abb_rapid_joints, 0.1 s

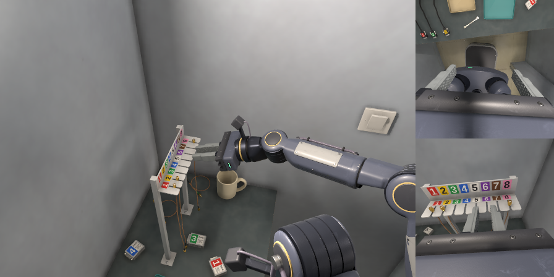R joints 23 30 8 67 43 25 -74, 722 -390 1176, 92 19 -34, 20 -98 0, 22. L joints -49 31 0 51 -14 113 45, 377 -29 1281, 0 0 -100, 0 -100 0, 110. Torso joints 514. Camera 393 193 1859, 33 -65 -68, -89 -45 -1
T_ROB_R: MoveAbsJ [22.7,30.1,7.5,66.8,43.5,24.5,-73.6], vmax, fine, tool0;
T_ROB_R: g_MoveTo 21.9;
T_ROB_L: MoveAbsJ [-49.5,30.8,-0.2,50.9,-14.0,113.0,45.5], vmax, fine, tool0;
T_ROB_L: g_MoveTo 110.0;
Set_torso [514.5];

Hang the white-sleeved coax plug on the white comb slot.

T_ROB_R: MoveAbsJ [25.1,33.0,6.7,59.9,42.7,29.7,-72.9], vmax, fine, tool0;
